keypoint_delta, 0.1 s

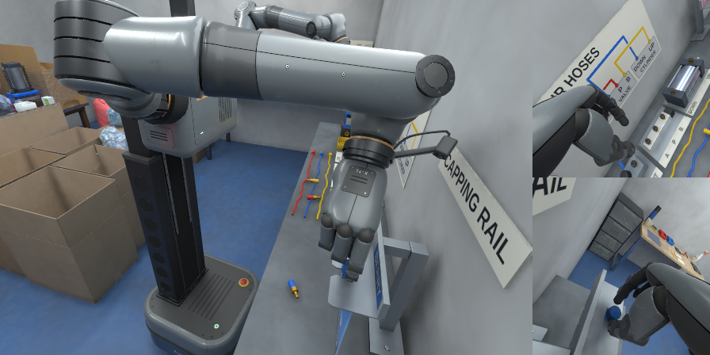R 125 291 268, -1 100 0, -48 -1 -88, 14, tips 16 24 123, 25 65 124, 6 44 65, -14 43 57. L 279 218 938, -1 100 0, -75 -1 67, 13, tips 17 -26 124, 25 -67 125, 6 -44 75, -13 -40 67. Base. Camera 1358, 2 51 86, 100 -3 0

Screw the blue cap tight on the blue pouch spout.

R499494499492500507510500491t500500500i500502500m500500505r500499504 L500500500503499497496499503t500500500i500500500m500500500r500500500 B500500500
